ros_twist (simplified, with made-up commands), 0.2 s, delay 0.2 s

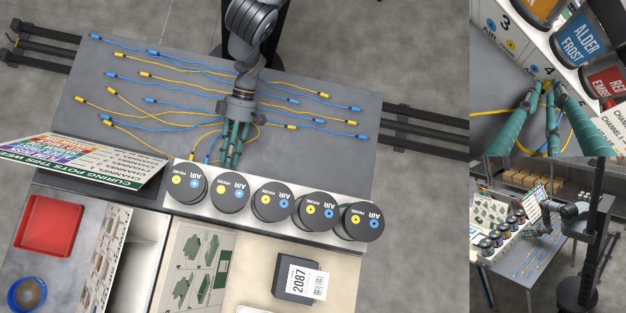R 579 22 51, 86 -3 -50, 50 -1 86, 29. Base. Camera 773 46 1058, -20 -1 -98, -19 98 3

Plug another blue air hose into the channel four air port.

twist: {linear: {x: -0.092, y: 0.021, z: 0.091}, angular: {x: 0.02, y: -0.03, z: 0.09}}
gripper: {position: 0.029}
cmd_vel: {linear: {x: 0.000, y: 0.000}, angular: {z: 0.00}}
